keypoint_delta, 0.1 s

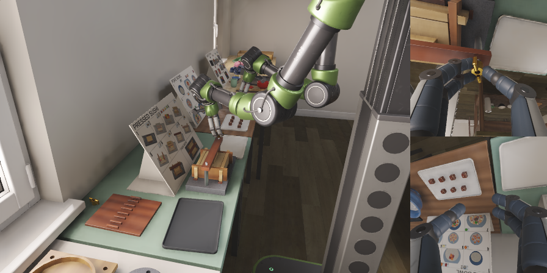R 194 418 1433, -17 96 24, -38 17 -91, 39, tips 0 -29 145, 12 28 146, -12 28 146. L 58 498 1148, 26 96 -2, 15 -2 99, 8, tips 0 13 145, 12 -14 146, -12 -11 146. Base. Camera 1428, 0 41 91, 100 0 0

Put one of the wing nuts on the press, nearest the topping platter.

R500500500502500504498501496t500500500i500500500m500500500 L500505500498499493501499509t500489496i500509497m500510495 B500500500
